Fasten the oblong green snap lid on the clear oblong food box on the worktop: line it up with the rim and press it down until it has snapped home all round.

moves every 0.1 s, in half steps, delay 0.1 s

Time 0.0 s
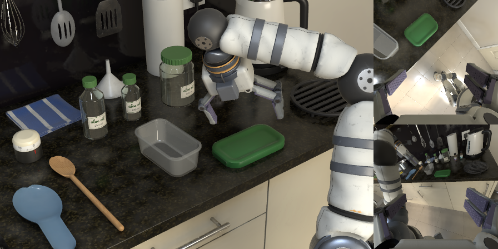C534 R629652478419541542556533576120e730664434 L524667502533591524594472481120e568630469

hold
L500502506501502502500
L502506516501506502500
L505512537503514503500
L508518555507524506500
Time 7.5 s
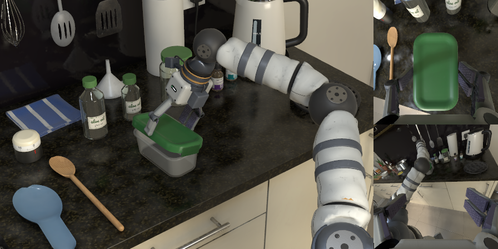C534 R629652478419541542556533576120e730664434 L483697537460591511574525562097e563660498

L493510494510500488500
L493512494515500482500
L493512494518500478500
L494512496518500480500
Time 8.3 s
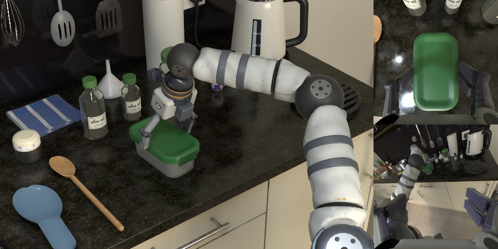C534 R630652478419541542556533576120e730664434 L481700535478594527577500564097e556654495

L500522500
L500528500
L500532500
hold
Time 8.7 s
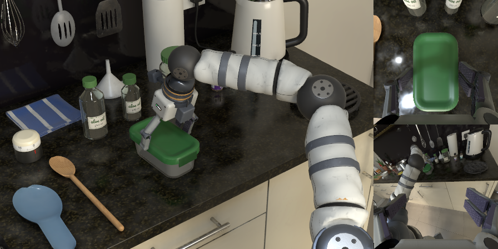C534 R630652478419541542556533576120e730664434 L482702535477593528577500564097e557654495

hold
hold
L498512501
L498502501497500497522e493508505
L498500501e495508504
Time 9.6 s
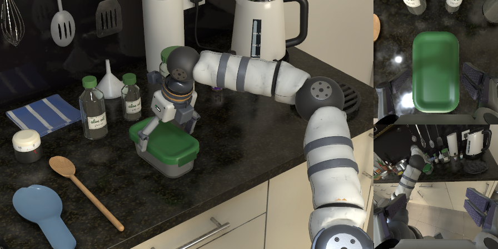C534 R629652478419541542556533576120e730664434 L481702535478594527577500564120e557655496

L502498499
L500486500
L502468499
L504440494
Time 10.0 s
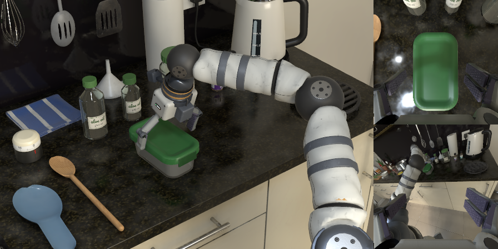C534 R629652478419541542556533576120e730664434 L481699535478594526577500564120e556654495

L511418485
L520410473
L525418465
L522440468
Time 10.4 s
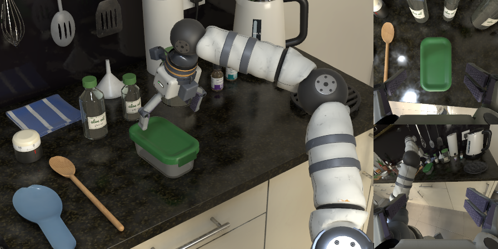C534 R629652478419541542556533576120e730664434 L485682531478594527577500564120e557646489

L517464477e512488491
L508484488
hold
hold
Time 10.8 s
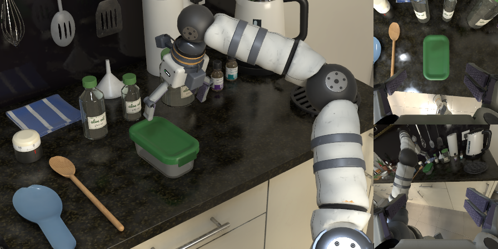C534 R630652478419541542556533576120e730664434 L487677528478594527577500564120e559645488

L500500500
hold
hold
hold
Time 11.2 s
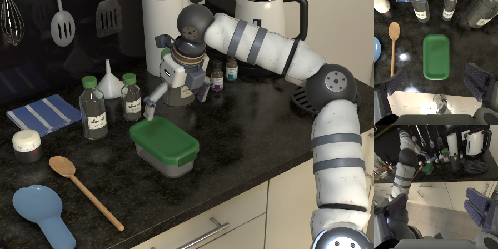C534 R630652478419541542556533576120e730664434 L487677527478594526577500564120e559645488

hold
hold
hold
hold
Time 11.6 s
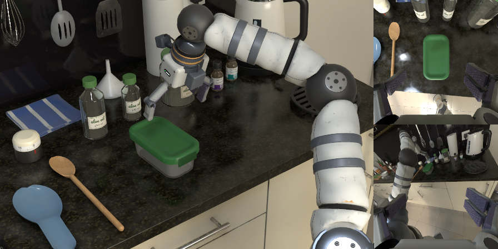C534 R629652478419541542556533576120e730664434 L487677528478594526577500564120e559645488

done
